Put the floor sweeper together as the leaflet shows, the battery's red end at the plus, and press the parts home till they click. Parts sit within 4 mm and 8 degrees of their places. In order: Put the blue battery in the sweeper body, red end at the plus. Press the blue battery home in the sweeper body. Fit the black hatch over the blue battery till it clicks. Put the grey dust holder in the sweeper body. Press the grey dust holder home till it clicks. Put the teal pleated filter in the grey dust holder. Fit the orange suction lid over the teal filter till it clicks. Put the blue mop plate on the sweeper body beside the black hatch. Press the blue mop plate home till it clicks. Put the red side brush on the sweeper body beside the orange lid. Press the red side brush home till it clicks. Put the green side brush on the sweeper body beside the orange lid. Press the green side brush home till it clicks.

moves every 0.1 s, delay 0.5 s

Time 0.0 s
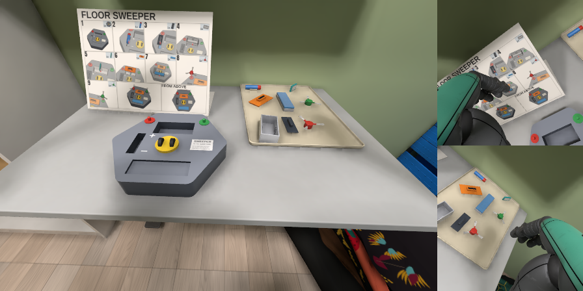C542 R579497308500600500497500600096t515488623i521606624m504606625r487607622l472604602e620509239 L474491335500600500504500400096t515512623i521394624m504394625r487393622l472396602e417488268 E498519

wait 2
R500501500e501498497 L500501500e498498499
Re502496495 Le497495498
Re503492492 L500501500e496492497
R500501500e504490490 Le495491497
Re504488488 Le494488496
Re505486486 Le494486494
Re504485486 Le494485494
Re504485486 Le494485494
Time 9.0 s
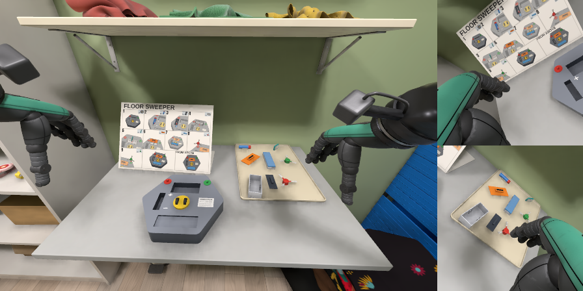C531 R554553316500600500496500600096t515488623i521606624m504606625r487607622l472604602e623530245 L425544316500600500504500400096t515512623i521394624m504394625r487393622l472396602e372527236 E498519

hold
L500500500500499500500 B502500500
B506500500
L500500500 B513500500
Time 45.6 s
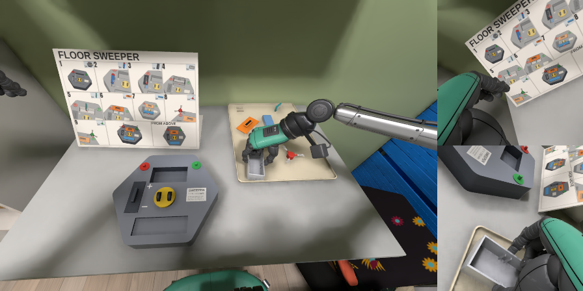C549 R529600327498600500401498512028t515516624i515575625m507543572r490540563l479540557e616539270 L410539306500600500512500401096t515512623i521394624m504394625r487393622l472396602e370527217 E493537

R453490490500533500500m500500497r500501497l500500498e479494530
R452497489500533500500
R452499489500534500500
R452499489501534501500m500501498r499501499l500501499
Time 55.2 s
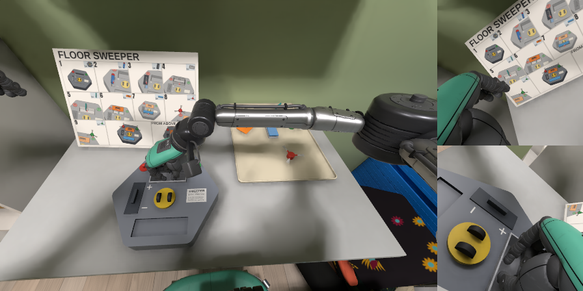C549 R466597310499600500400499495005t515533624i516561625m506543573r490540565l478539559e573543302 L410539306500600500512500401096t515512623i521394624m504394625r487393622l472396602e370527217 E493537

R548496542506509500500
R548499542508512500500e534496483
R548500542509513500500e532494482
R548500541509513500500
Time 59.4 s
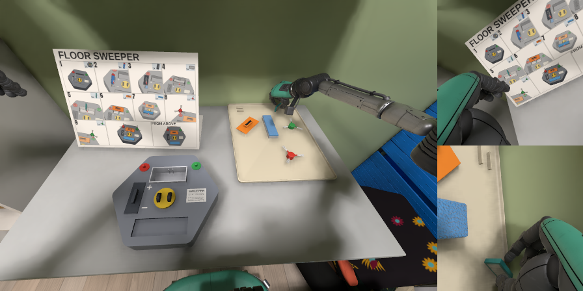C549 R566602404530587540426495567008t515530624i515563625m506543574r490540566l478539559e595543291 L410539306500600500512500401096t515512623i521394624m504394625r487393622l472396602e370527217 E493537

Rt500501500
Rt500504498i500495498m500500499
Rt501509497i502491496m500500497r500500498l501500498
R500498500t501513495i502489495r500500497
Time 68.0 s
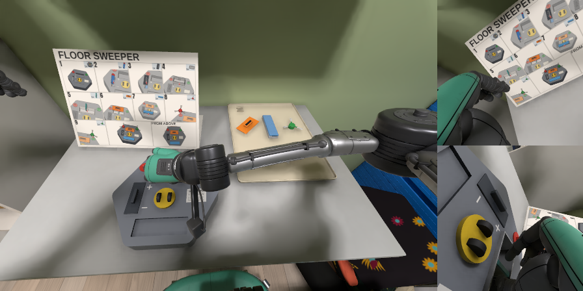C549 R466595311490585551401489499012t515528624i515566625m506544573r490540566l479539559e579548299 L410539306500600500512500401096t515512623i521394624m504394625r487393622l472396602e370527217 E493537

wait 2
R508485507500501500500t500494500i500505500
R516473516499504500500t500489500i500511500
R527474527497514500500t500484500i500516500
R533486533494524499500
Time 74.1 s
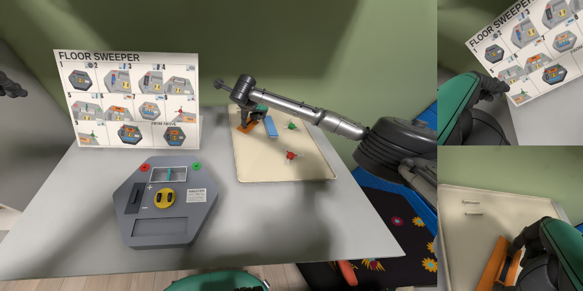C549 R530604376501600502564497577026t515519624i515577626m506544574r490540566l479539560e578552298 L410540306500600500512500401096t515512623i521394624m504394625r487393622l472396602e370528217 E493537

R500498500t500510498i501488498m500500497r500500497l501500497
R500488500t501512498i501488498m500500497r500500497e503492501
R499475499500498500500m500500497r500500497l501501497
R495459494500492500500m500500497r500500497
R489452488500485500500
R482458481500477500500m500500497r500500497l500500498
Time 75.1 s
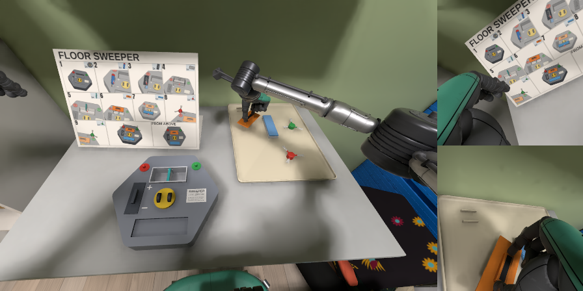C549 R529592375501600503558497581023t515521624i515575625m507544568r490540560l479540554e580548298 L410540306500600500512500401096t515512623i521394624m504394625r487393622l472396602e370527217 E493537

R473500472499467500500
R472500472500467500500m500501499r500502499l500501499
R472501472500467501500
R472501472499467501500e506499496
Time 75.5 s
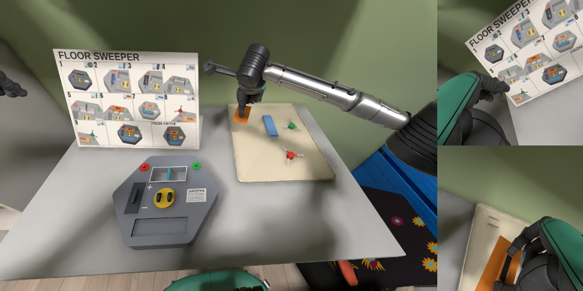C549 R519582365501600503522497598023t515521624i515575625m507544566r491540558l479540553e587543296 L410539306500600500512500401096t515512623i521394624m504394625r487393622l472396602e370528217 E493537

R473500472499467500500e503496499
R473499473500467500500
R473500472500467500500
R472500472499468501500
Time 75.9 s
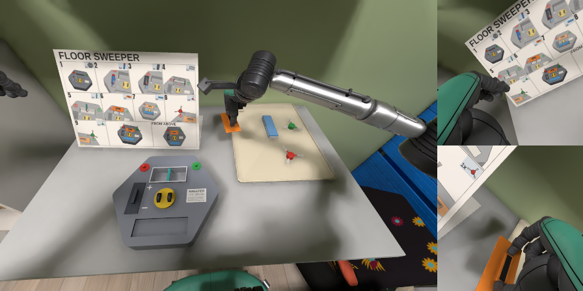C549 R507582352500600503470497595023t515521624i515575625m507544563r490542556l478541551e593544293 L410540306500600500512500401096t515512623i521394624m504394625r487393622l472396602e370527217 E493537

R473500472499468500500
R473500473499467500500
R472500472500467500500
R470500470500467500500
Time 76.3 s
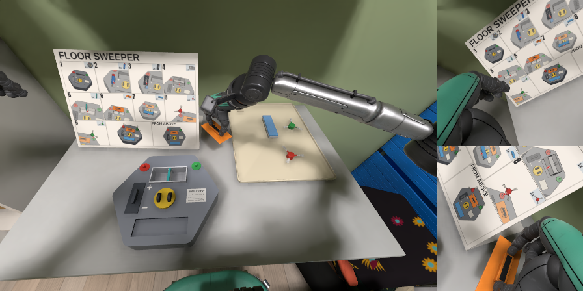C549 R497582343499600503435497576024t515521624i515575625m507545563r490542556l478541551e594543292 L410540306500600500512500401096t515512623i521394624m504394625r487393622l472396602e370527217 E493537

R467501467500468500500
R464504464499475500500e471504511
R463509463499483500500e471504510
R473514472500491500500
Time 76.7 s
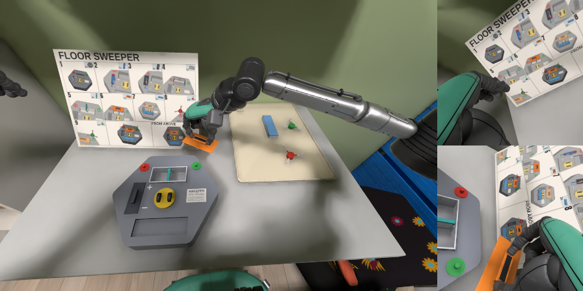C549 R484582330498600501406498534024t515521624i515575625m507545563r490542556l478541551e588545295 L410539306500600500512500401096t515512623i521394624m504394625r487393622l472396602e370527217 E493537

R485518484
R495513494
hold
hold
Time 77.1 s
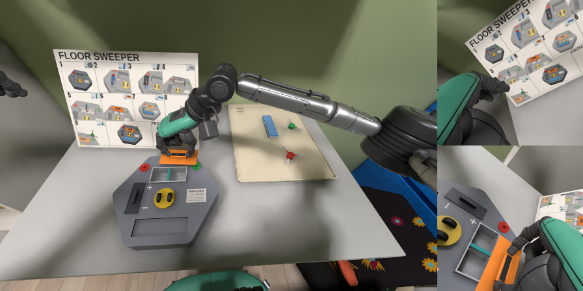C549 R472583317498600500400498501024t515521624i515575625m507545563r490542556l478541551e580547299 L410540306500600500512500401096t515512623i521394624m504394625r487393622l472396602e370528217 E493537

hold
R501502501499500501500
R502505501
R502505501499500501500
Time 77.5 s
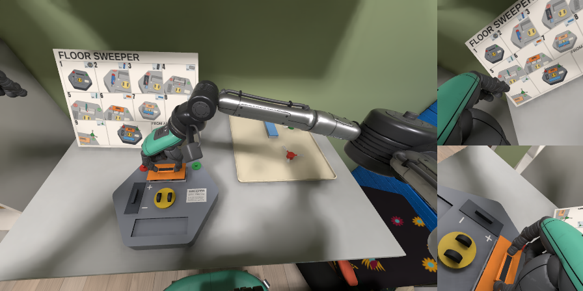C549 R466589311498600500400498495024t515521624i515575625m507545563r490542556l478541551e574549300 L410539306500600500512500401096t515512623i521394624m504394625r487393622l472396602e370527217 E493537

R501504500
R500503500
R500503499
R500502499
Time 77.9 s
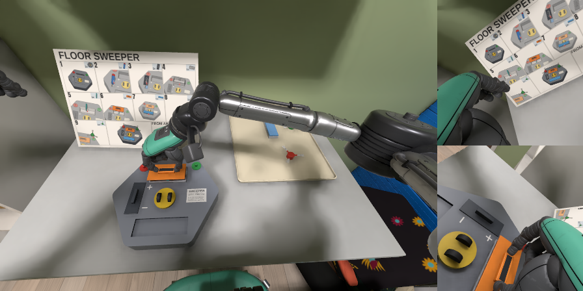C549 R466590312497600499400497495024t515521624i515575625m507545563r490542556l478541551e574550300 L410539306500600500512500401096t515512623i521394624m504394625r487393622l472396602e370527217 E493537

hold
hold
hold
R500504500
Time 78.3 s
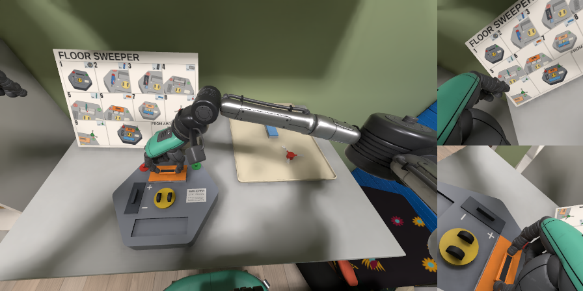C549 R466591312497600499400497495024t515521624i515575625m507545563r490542556l478541551e575551300 L410539306500600500512500401096t515512623i521394624m504394625r487393622l472396602e370527217 E493537

R500508500
R501512500
R501515500
R501515500
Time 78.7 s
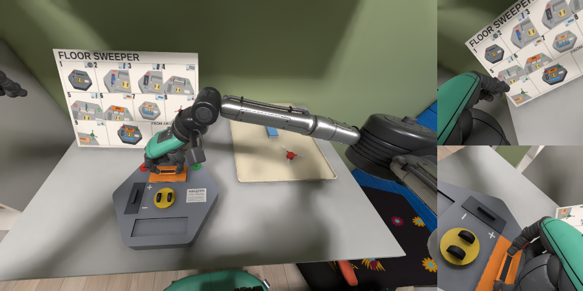C549 R466592312497600499400496495024t515521624i515575625m507545563r490542556l478541551e575551299 L410539306500600500512500401096t515512623i521394624m504394625r487393622l472396602e370527217 E493537

hold
hold
R501516500
hold
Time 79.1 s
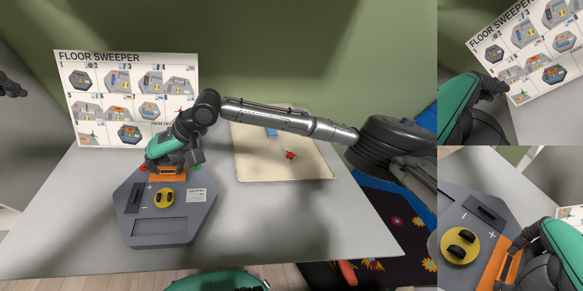C549 R466593312496600499400496495024t515521624i515575625m507545563r490542556l478541551e574552300 L410539306500600500512500401096t515512623i521394624m504394625r487393622l472396602e370528218 E493537

R501517500
hold
hold
R501508500
R501501500
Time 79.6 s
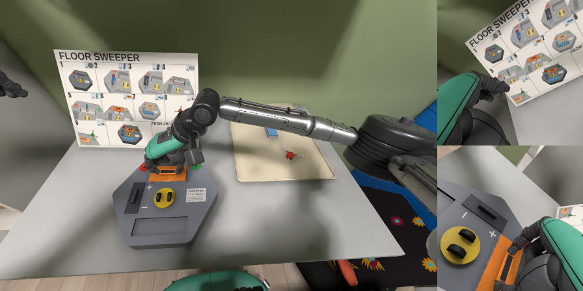C549 R466593312497600499400497495024t515521624i515575625m507545563r490542556l478541551e574552300 L410539306500600500512500401096t515512623i521394624m504394625r487393622l472396602e370528218 E493537

R501498500
R501497500
hold
hold
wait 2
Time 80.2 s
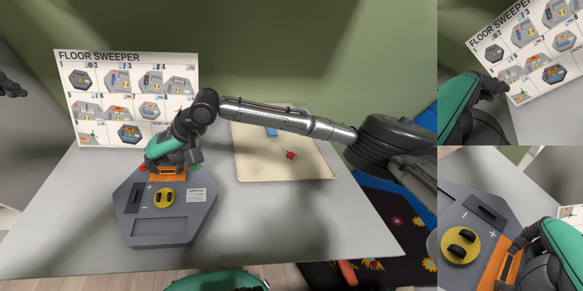C549 R466592312498600499400498495024t515521624i515575625m507545563r490542556l478541551e574552300 L410539306500600500512500401096t515512623i521394624m504394625r487393622l472396602e370528218 E493537

Rt500505499i501494499
Rt500501500i499500500
Rt500499500i500501500
Rt500498500i500501500
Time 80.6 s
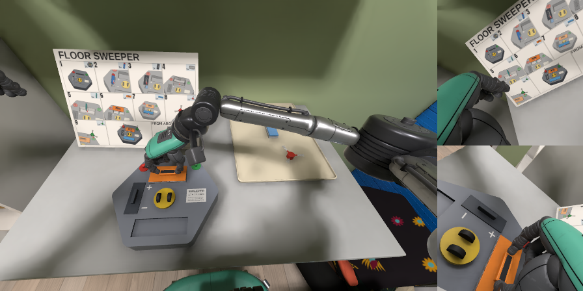C549 R466592312497600499400497495023t515522624i515575625m507545563r490542556l478541551e574552299 L410539306500600500512500401096t515512623i521394624m504394625r487393622l472396602e370527217 E493537

Rt500498500i500502500
Rt500497500i500503500
Rt500496500i500504500
Rt500495500i500502500m500499505r500500503l500499501
Ri501500500m500498507r500499504l500498505
Ri500499500m500499509r500500505l500499504
R504492502r500500504l500499503
R510477507m500501504r500500503l500500502
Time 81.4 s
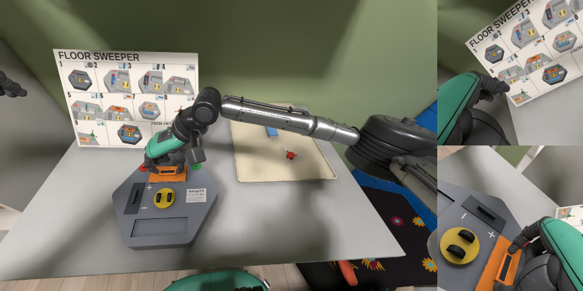C549 R466592312497600499400496495028t515519624i515579625m507545563r490542556l478541551e575552299 L410539306500600500512500401096t515512623i521394624m504394625r487393622l472396602e370527217 E493537

R522470516501500500500
R537478527503500500500r500500502l501500502e527486493
R549489535504500500500m500500501e535490488
R553496538506501500500r500500502l501500502e535494484
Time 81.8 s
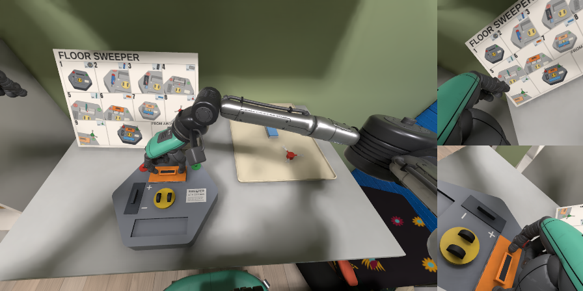C549 R466592312497600499400497495032t515514624i515580625m507543570r490542560l478540555e574552299 L410539306500600500512500401096t515512623i521394624m504394625r487393622l472396602e370527217 E493537

R553500538507501500500r500499501e532497483
R552499538507500500500
R553500538507500500500r500499501l500499501
R553500538508500500500
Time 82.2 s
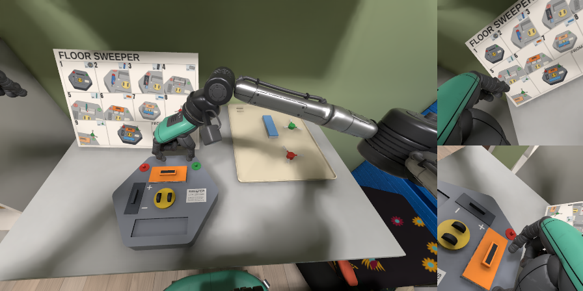C549 R478582320496600502400497495033t515514624i515580625m507544573r490542564l478540557e585547297 L410540306500600500512500401096t515512623i521394624m504394625r487393622l472396602e370528217 E493537

R553500538508501500500
R552500538508501499500
R552500538507501499500e513495489
R552500537507500500500e511495491
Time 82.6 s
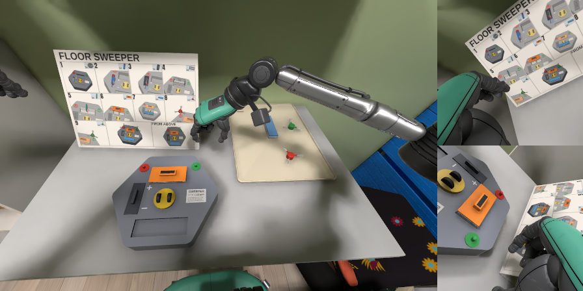C549 R499582336496599511400496495033t515514624i515580625m507544574r490541565l479540559e597546290 L410540306500600500512500401096t515512623i521394624m504394625r487393622l472396602e370528217 E493537

R553500538508500500500
R553502538507500500500
R550508536506500500500
R544518533504501500500
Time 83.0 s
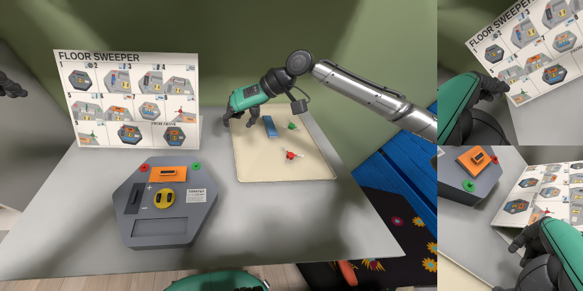C549 R518582350496598521400497496033t515514624i515580625m507544574r490541566l479539559e602545285 L410540306500600500512500401096t515512623i521394624m504394625r487393622l472396602e370528217 E493537

R532528524
R517531513501500499500
R505525504
R500513500
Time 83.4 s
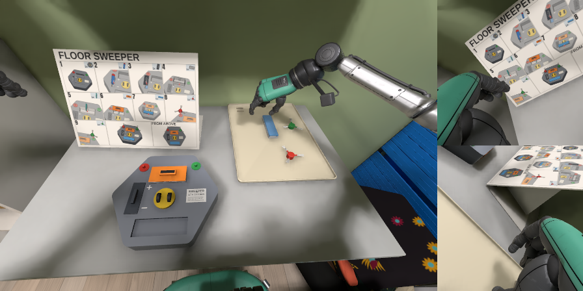C549 R539582365496595530400497496033t515514624i515580625m507544574r490541566l479539559e605544282 L410539306500600500512500401096t515512623i521394624m504394625r487393622l472396602e370527217 E493537

hold
hold
hold
R497510496t501503500i501497500
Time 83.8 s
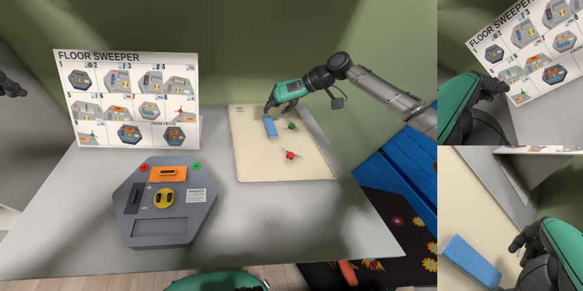C549 R553593376496594534400497496033t515514624i515580625m507544574r490541566l479539559e602549284 L410539306500600500512500401096t515512623i521394624m504394625r487393622l472396602e370527217 E493537

R495520494501500500500t501507499i501493499m500500498r500500499l500501499e503504495
R496524494t500502500i500498500m499500500r500499500l500501500
R498520498t500499500i500501500
R499513499m500500501r500500501
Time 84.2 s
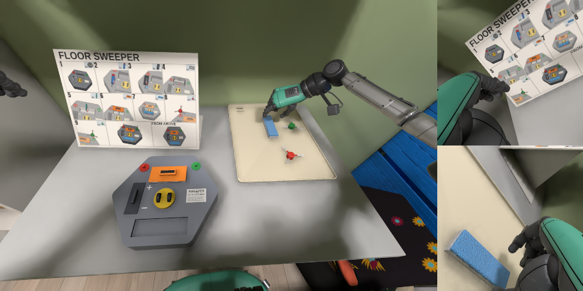C549 R553595376496594534400497496033t515514624i515580625m507544574r490541566l479539559e602549284 L410539306500600500512500401096t515512623i521394624m504394625r487393622l472396602e370527217 E493537

Rt500498500
hold
hold
hold
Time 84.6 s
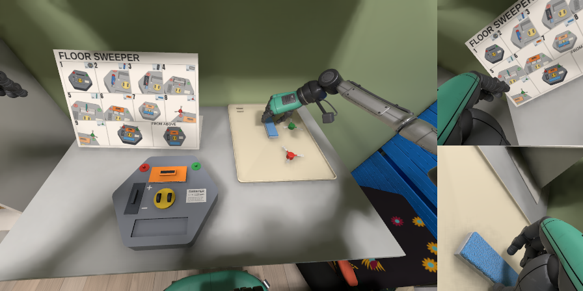C549 R552601374496594535400497496026t515519624i515575625m506544573r490540565l478539559e603551282 L410540306500600500512500401096t515512623i521394624m504394625r487393622l472396602e370528217 E493537

hold
Rt500505500i500495500
hold
Rt500505500
Rt500504500i500496500
Rt500504500i500496500
Rt500504500
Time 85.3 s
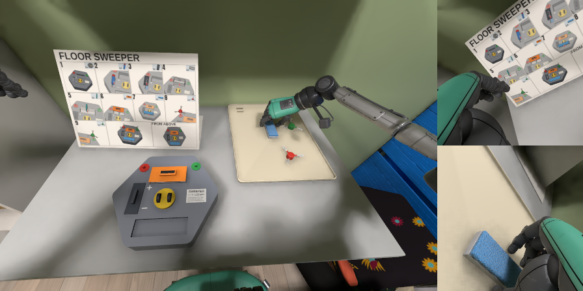C549 R552605374496594535400497496030t515516624i515578625m506544574r490540566l478540559e603552282 L410540306500600500512500401096t515512623i521394624m504394625r487393622l472396602e370528217 E493537

Rt500504500i500499500
Rt500503499i500497499
Rt500506499i500493499m500500498r500500497l501500498
Rt501510498i501488498m500500497
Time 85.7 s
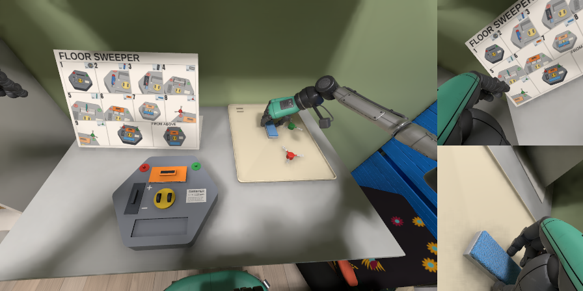C549 R552605374496594535400497496022t515521624i515573625m506544574r490540566l478540559e603552282 L410540306500600500512500401096t515512623i521394624m504394625r487393622l472396602e370528217 E493537

R499493500i501489498m500500497r500500497l501500497
R499481500t501512498i502489498m500500497r500500497
R497465496500498500500m500500497r500500497l500500498
R493452490500496500500m500500497r500500497l500500498
R483452479500491500500i501488497m500500497r500500497l500500498
R471463466500484499500e507487497
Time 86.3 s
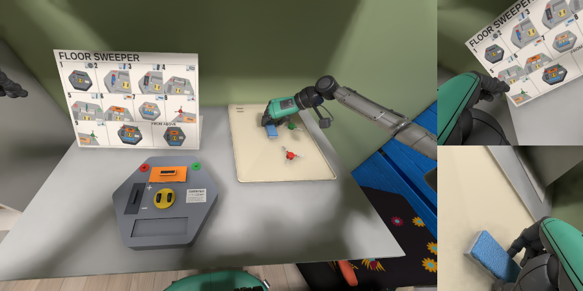C549 R552605374496594535400497496019t515523624i515570625m506544572r490540564l479540558e603552282 L410540306500600500512500401096t515512623i521394624m504394625r487393622l472396602e370528217 E493537

R462479456499478500500m500500497r500501497l500501498e505493497
R458490451499474500500e501499500
R456498449499472500500m500500497l500501498e497504503
R455501449499471500500m500501498r499501499l500501498e493505506
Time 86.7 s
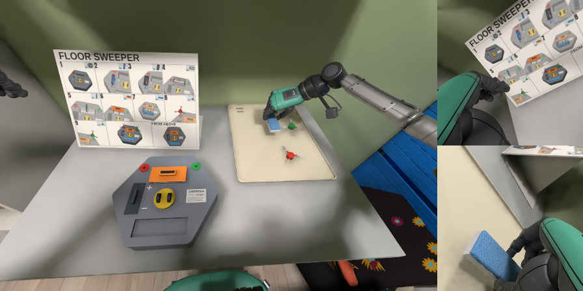C549 R550593372495594535400497494018t515524624i516570625m506544569r491540561l479540555e604548282 L410540306500600500512500401096t515512623i521394624m504394625r487393622l472396602e370528217 E493537

R455501449499471501500
R455501449499471501500
R455501449499471500500m500501499r500501499
R455500450499471500500
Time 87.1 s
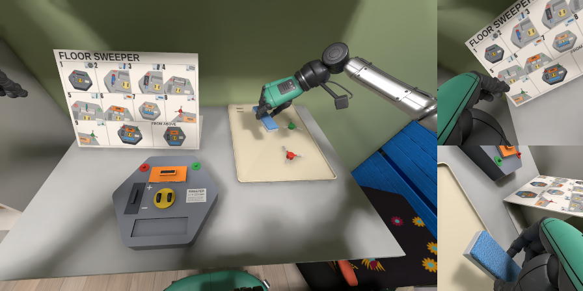C549 R536582356487594532406498467018t515524625i515570625m506544565r491541558l479541553e607545281 L410540306500600500512500401096t515512623i521394624m504394625r487393622l472396602e370528217 E493537

R455500450499471500500e473506519
R456500450499472500500e469505520
R456500450500472500500e464505520
R455500450499472500500e458506520
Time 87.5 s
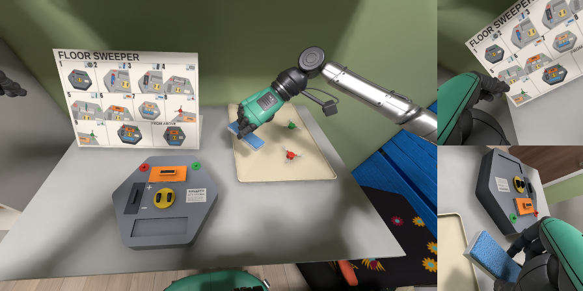C549 R518582336475594525426498433018t515524625i515570625m506545563r490542557l478542551e603547284 L410539306500600500512500401096t515512623i521394624m504394625r487393622l472396602e370527217 E493537

R455500450499473500500e453506519
R455500450499477500500e452506516
R457504451500483500500e454506512
R460510454500489500500e459508506
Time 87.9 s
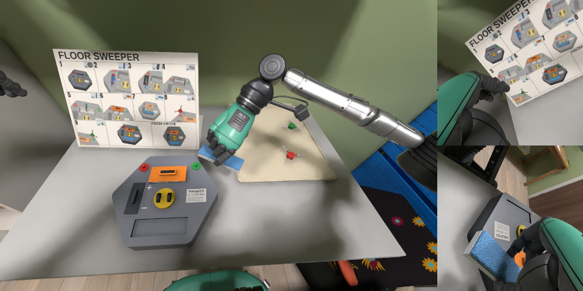C549 R499582315468594513458498409019t515524625i515570625m506545562r490542556l478542551e592550291 L410539306500600500512500401096t515512623i521394624m504394625r487393622l472396602e370527217 E493537

R469518464500494501500e471511501
R483523480e486512498
R494521493
R499511499
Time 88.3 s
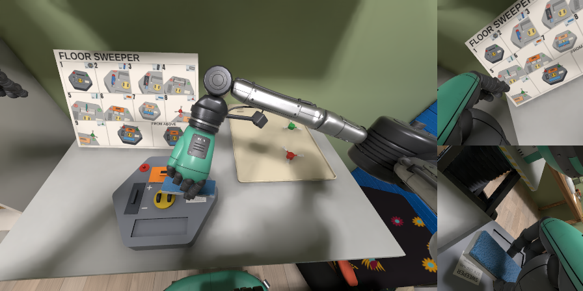C549 R481582294466594500494497400019t515524625i515570625m506545562r490542556l478542551e574553299 L410540306500600499512499401096t515512623i521394624m504394625r487393622l472396602e370528217 E493537

hold
hold
hold
R500502500
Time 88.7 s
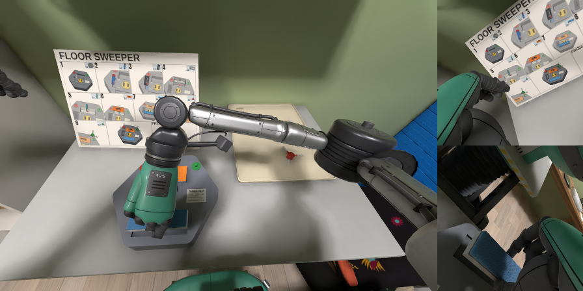C549 R468589279466594496505498400019t515524625i515570625m506545562r490542556l478542551e562556301 L410540306500600500512500401096t515512623i521394624m504394625r487393622l472396602e370528218 E493537

R500505499
R500506499
R500505500
R500504500
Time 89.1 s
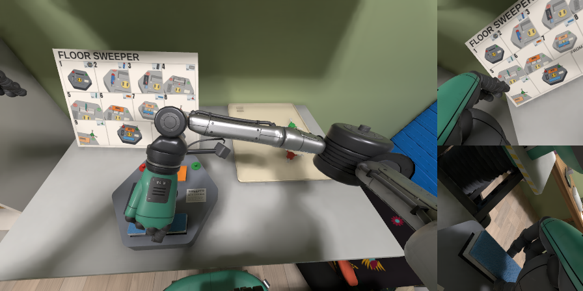C549 R468591279466594496505498400019t515524625i515570625m506545562r490542556l478542551e561557300 L410539306500600500512500401096t515512623i521394624m504394625r487393622l472396602e370527217 E493537

R500504500
hold
hold
hold
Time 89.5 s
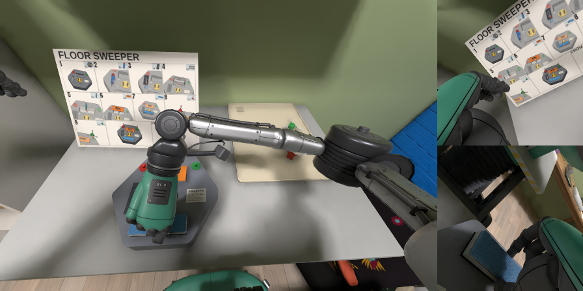C549 R468593279466594496505497400019t515524625i515570625m506545562r490542556l478542551e562558300 L410539306500600500512500401096t515512623i521394624m504394625r487393622l472396602e370527217 E493537

Rt500506499i500494499
Rt500501500i500499500
Rt500499500i500501500
Rt500498500i500502500
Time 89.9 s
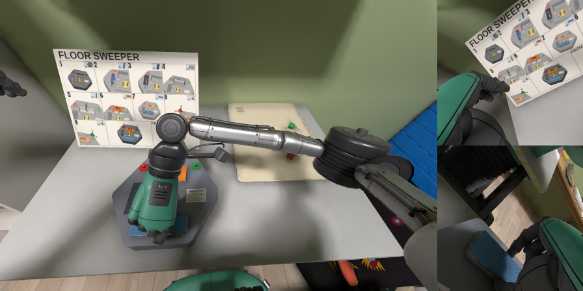C549 R468594279466594496505498400021t515523625i515571625m506545562r490542556l478542551e562559300 L410539306500600500512500401096t515512623i521394624m504394625r487393622l472396602e370527217 E493537

Rt500498500i500502500
Rt500497500i500502500
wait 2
Rt501498500
Rt501499500
R500495500
R500486500
R500483499m500499503r500499502l500499501
R500489499m500499506r500499504l500499503
Rl501497504
Rt499500500m500500506r500499506l501499505
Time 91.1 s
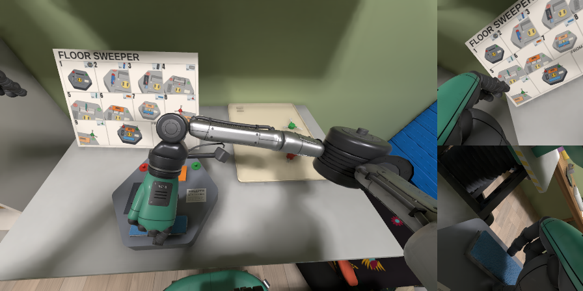C549 R468594279466594496505498400025t515519625i515574625m506545562r490542556l478542551e562559300 L410539306500600500512500401096t515512623i521394624m504394625r487393622l472396602e370527217 E493537

Ri500501500m500500505
R500500500500500497500t500506500i500495500m500499506r500499505l500500505
R499500500501500492500t500512500i500489500
R498500500501500489500t500513500i500488500r500500502
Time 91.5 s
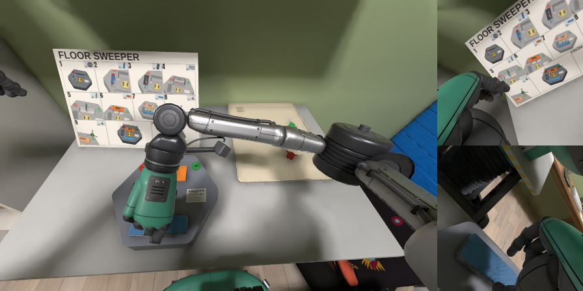C549 R468590279465594496505498400025t516519625i515574625m506545565r490541558l478541552e561557300 L410539306500600500512500401096t515512623i521394624m504394625r487393622l472396602e370527217 E493537

R498500499502499488500t500503499i500497499
R498500500502500487500t500507498i501493498m500500498r500501499l500500498
R498499500502500487500t500503500i500497500m499500500r499500500l501500500e480487503
R498500500502500488500t500502500i500497500r499500500
